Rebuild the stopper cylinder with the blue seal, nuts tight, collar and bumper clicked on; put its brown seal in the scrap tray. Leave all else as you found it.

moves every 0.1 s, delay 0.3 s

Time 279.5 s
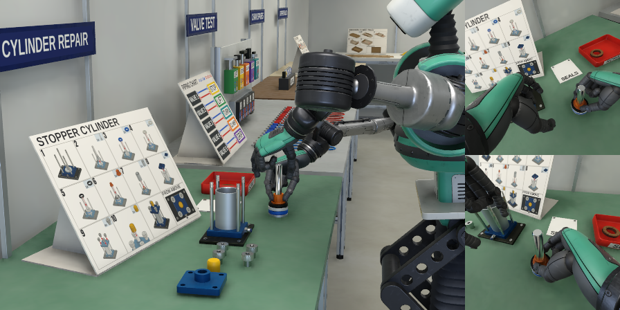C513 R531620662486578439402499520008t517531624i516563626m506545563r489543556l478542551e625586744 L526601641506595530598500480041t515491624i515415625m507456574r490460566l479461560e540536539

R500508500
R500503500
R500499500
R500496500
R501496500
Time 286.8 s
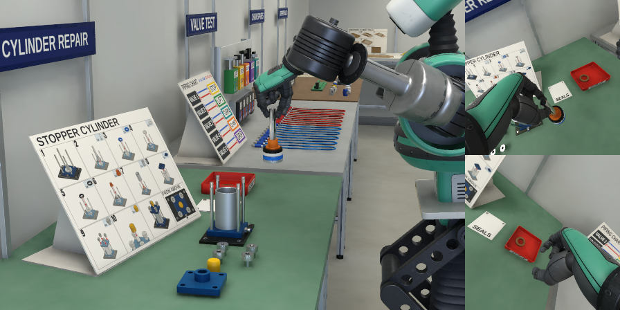C513 R530576716500600499402500520022t515522624i515573626m507544574r490540566l479539559e620563752 L523567653506595530598500480004t515467624i516442626m507455563r490458556l478458551e540522550

L468499461e515513469
L469500462e514513474
L474504468e512512479
L482510477e508511486
L491515489e504508492
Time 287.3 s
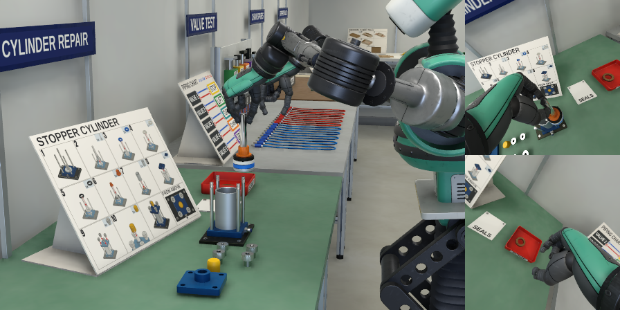C513 R530575716500600500402500520022t515522624i515573626m507544574r490540566l479539559e620563752 L506567631506595530598500480004t515467624i516442626m507455562r490457556l478458551e547530530

L498517497e501506497
L501512500e500505498
Le500501500
hold
hold
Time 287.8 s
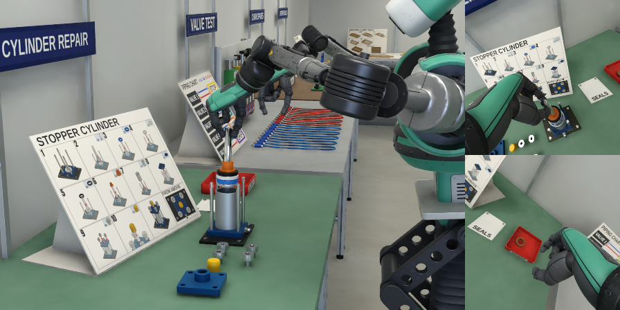C513 R530576716500600500402500520022t515522624i515573626m507544574r490540566l479539559e620563752 L499574623506595530598500480004t515467624i516442626m507455562r490457556l478458551e551535524

L499501501500500498500
L497503501500500497500
hold
L500500500500500499500
hold
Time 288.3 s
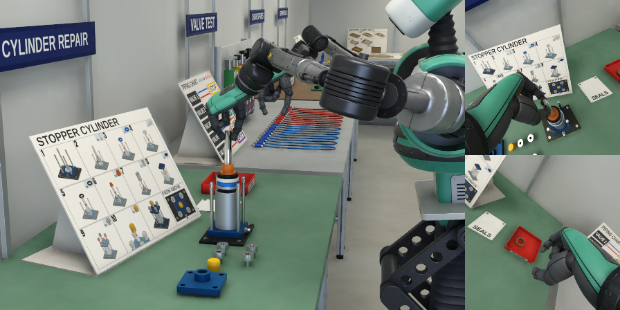C513 R530575716500600500402500520022t515522624i515573626m507544574r490540566l479539559e620564752 L499575623508595530598498480004t515467624i516442626m507455562r490457556l478458551e551536524

Lt503488496
hold
L500501500
L500503499
L500505499
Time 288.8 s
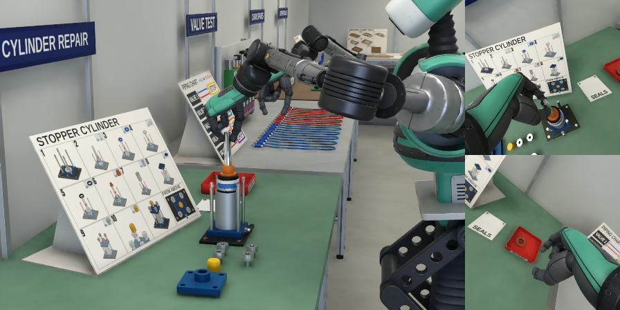C513 R530575716500600500402500520022t515522624i515573626m507544574r490540566l479539559e620564752 L499576623509595530598497480004t515467624i516442626m507455562r490457556l478458551e550536524

L500505500
L500505500
L501504500
L501504499
L501504500
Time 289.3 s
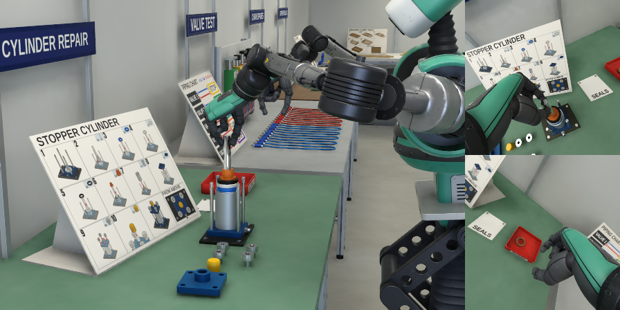C513 R530576716500600500402500520022t515522624i515573626m507544574r490540566l479539559e620564752 L498578623509595530598497480004t516467624i516442626m507455562r490457556l478458551e550537524

L500504500
L500505500
L500505500
L501504500
L501504499
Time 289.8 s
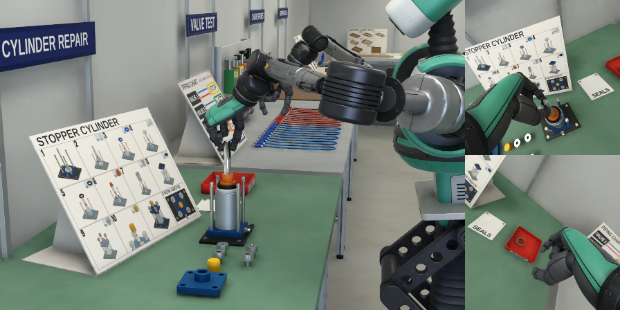C513 R530575716500600500402500520022t515522624i515573626m507544574r490540566l479539559e620564752 L498581623509595530598497480004t516467624i516442626m507455562r490457556l478458551e550538524

L501504499
L500505500
L500505500
L500505500
L501504500
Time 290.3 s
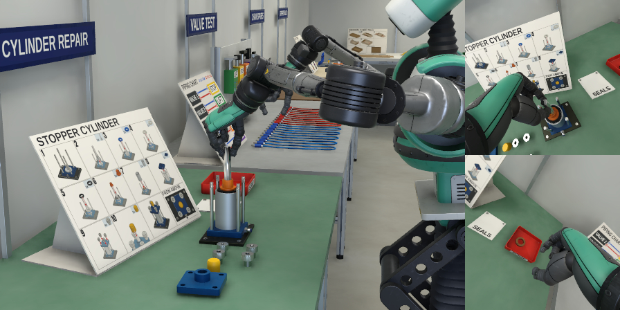C513 R530575716500600500402500520022t515522624i515573626m507544574r490540566l479539559e620564752 L499584623509595530598497480004t516467624i516442626m507455562r490457556l478458551e550539524

L501504500
L500504499
L500504499
L500504500
L501504500
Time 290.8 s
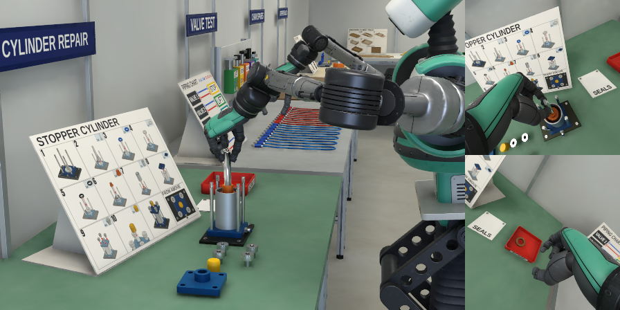C513 R530576716500600500402500520022t515522624i515573626m507544574r490540566l479539559e620564752 L499587623509595530598497480004t516467624i516442626m507455562r490457556l478458551e550540524

L501505500
L501505499
L500504500
L500504500
L500505500e500499500
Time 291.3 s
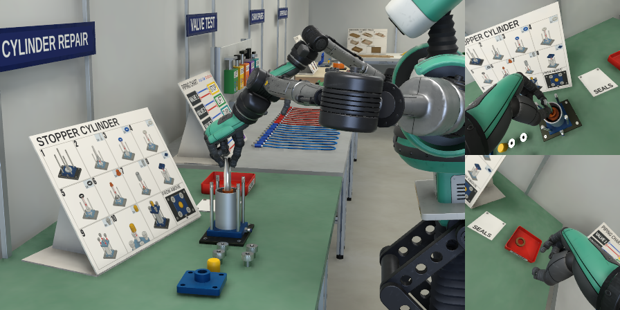C513 R530576716500600500402500520022t515522624i515573626m507544574r490540566l479539559e620564752 L499590623509595530598497480004t516467624i516442626m507455562r490457556l478458551e550541524

L501505500e500499500
L501504500
L501504499
L500504499
L500505500
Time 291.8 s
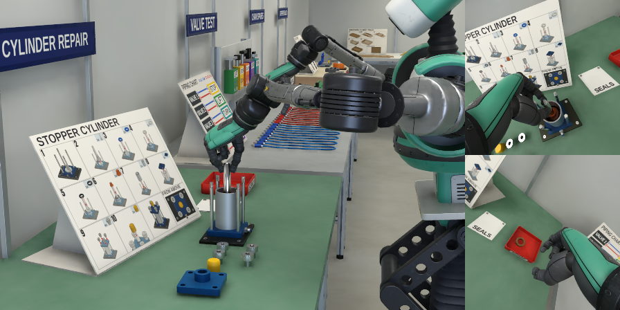C513 R530576716500600500402500520022t515522624i515573626m507544574r490540566l479539559e620564752 L499594623509595530598497480004t516467624i516442626m507455562r490457556l478458551e549542524

L501504500
L501504500
L500505500
L500505500
L500498499
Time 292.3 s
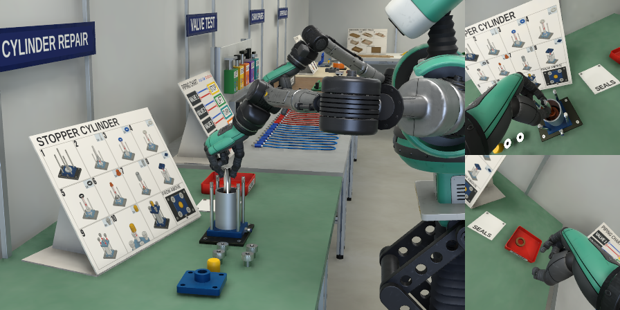C513 R530575716500600500402500520022t515522624i515573626m507544574r490540566l479539559e620564752 L499596623509595530598497480004t516467624i516442626m507455562r490457556l478458551e549543524

L500498499
hold
hold
hold
hold
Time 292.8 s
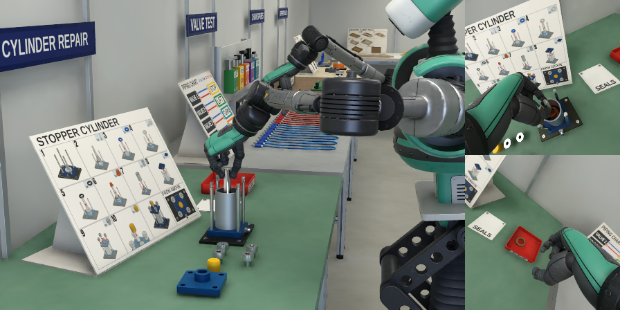C513 R530576716500600500402500520022t515522624i515573626m507544574r490540566l479539559e620564752 L499597623509595530598497480004t516468624i516442626m507455562r490457556l478458551e549543524

Lt501493498i501506498
Lt500499500i500501500
Lt500501500i500499500
Lt500502500i500499500
Lt500502500i500498500
Lt500502500i499497500
Lt500507500i499491500m500500502r500501502l500501501
Lt500512500i500486500m500501507r500502506l500500503
Lt500510500i500488500m500500506r500502504l500501503
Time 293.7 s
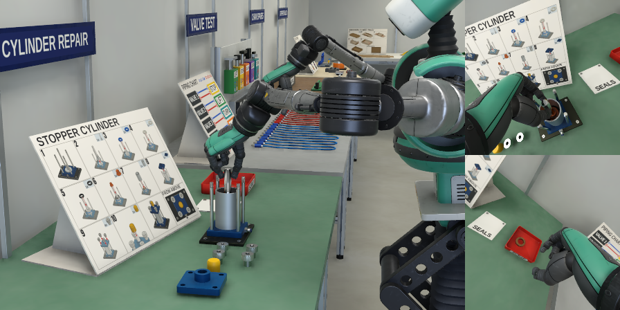C513 R530575716500600500402500520022t515522624i515573626m507544574r490540566l479539559e620564752 L499597623509595530598497480007t516470625i516440626m507455562r490457556l478458551e549543524

Lt500505500m500503505r500503504l501502506
Lm500500505r500502504
Lm500500505l500500503
Ll500500502
Lr500500502
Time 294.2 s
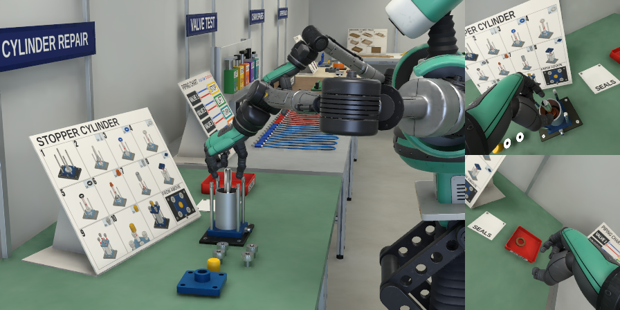C513 R530575716500600500402500520022t515522624i515573626m507544574r490540566l479539559e620564752 L499597623509595530598497480025t515481625i515426626m507456569r490459561l478460555e549543524

hold
Lr500499501
L500492499r500499501
L500478498
L499472488498500501500
L496480470493500502500
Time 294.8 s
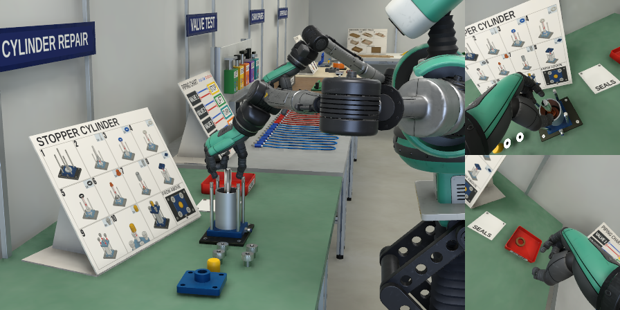C513 R530575716500600500402500520022t515522624i515573626m507544574r490540566l479539559e620564752 L499597623509595530598497480026t515481625i515425626m507456574r490461565l478461559e549543524

L494491457489500503500
L493496452488500504500
L493499451487501504500e522501483
L494500451487501504500e521502484
L494504452489500503500e522506483
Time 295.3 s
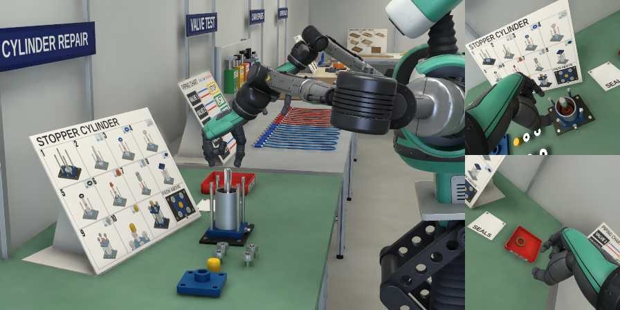C513 R530576716500600500402500520022t515522624i515573626m507544574r490540566l479539559e620564752 L497587612506597522598498480026t515481625i515425626m507456574r490460566l478461559e555541518

L494512453492500502500e524511483
L493520454495500501500
L493526456
L494529458
L495530459
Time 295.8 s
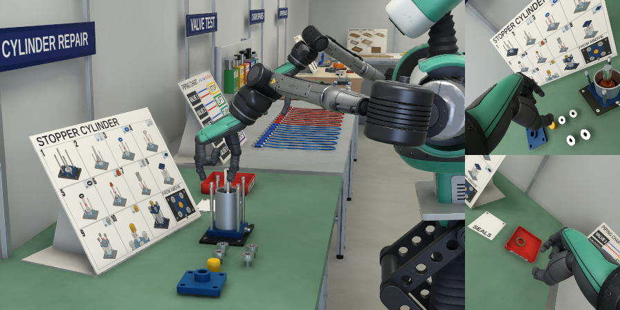C513 R530575716500600500402500520022t515522624i515573626m507544574r490540566l479539559e620564752 L494589585500600502598500480026t515481625i515425626m507456574r490460566l478461559e567544509

L495530459
L494529460
L494527463
L496522470
L498515479
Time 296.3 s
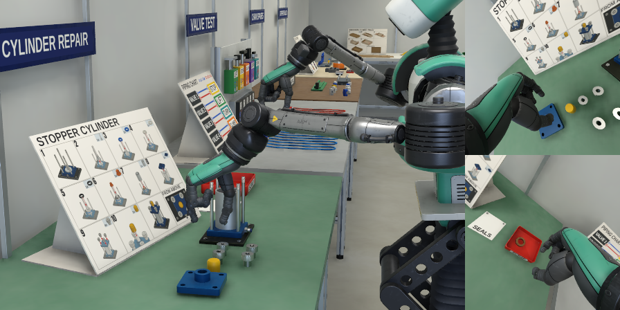C513 R530575716500600500402500520022t515522624i515573626m507544574r490540566l479539559e620564752 L491605562500600500598500480026t515481625i515425626m507456574r490460566l478461559e580551502

L499507490
hold
hold
hold
hold
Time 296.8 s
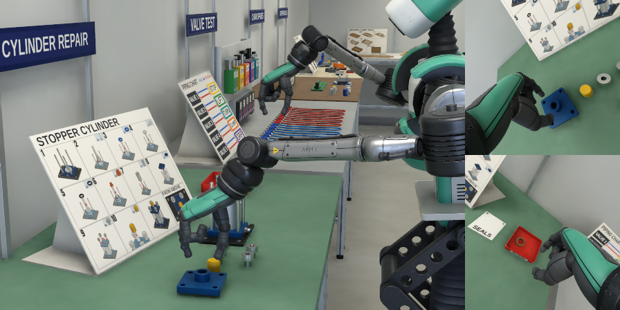C513 R530575716500600500402500520022t515522624i515573626m507544574r490540566l479539559e620564752 L489615548500600500598500480026t515481625i515425626m507456574r490460566l478461559e585553501

hold
L500499501
hold
hold
hold
L500508501
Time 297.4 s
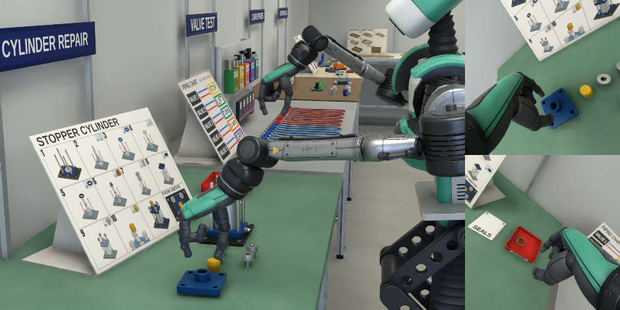C513 R530575716500600500402500520022t515522624i515573626m507544574r490540566l479539559e620564752 L489615548500600500598500480026t515481625i515425626m507456574r490460566l478461559e585553501

L499516502
L499518501
L500515500
L500514500
L501513500
L500507500
